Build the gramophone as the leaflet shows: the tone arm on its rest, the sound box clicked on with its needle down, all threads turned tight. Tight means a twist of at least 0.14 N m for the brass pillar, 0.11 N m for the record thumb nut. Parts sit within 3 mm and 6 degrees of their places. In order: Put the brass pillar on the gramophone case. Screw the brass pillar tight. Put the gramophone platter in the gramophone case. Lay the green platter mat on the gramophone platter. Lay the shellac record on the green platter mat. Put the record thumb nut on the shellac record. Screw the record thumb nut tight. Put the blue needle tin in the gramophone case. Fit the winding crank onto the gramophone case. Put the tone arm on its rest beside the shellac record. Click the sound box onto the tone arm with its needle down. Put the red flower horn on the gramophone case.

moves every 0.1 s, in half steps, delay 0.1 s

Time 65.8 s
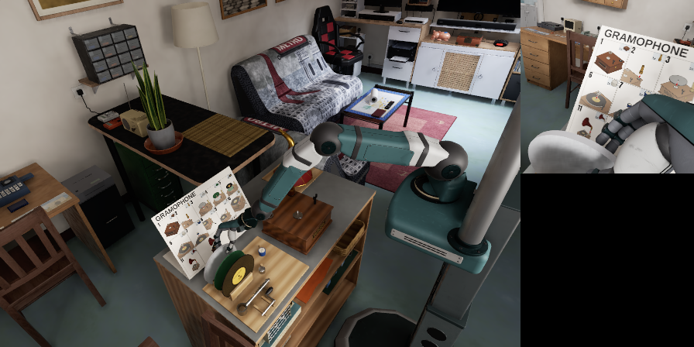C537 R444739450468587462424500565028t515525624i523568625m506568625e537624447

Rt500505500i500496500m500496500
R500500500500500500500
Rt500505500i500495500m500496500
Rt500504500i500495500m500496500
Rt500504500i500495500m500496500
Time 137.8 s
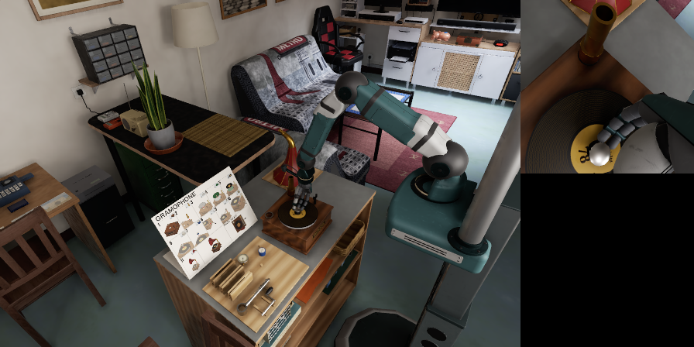C537 R520740501457580458557560556041t515519625i524574625m507576626e559601481

R495500490500606500500i500500501
R493500493500604500500
R494500495500596500500m500487497
R492498499500572500500m500488496
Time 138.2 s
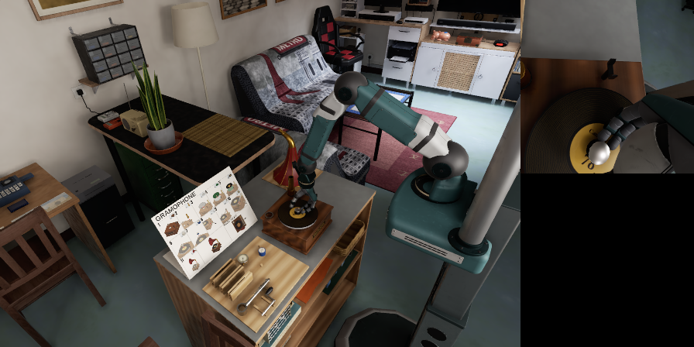C537 R520740500440580499580560501041t515519625i524575625m506575625e558600478

R494498499500548502500
R500498500502526502500
R508498497
Rm501490497
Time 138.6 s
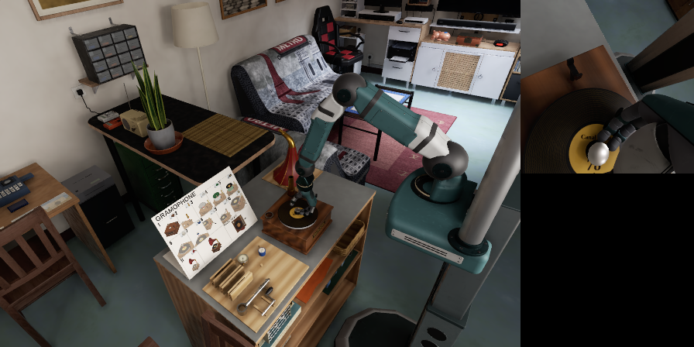C537 R521740500444580522575560471040t515519625i524574626m506573624e556600476

R502498500m501494499
Rm501497500
Rm500498500
R498500502500498500500m500499500
